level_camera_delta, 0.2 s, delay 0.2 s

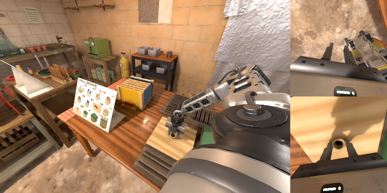R 181 595 410, 0 100 0, 86 0 -51, 41. L -398 313 33, 0 100 0, 99 0 11, 34. Base. Head -46 36. Camera 641, 0 58 81, 100 0 0

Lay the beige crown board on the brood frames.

R516428507500501500490 L500500500 B500500500
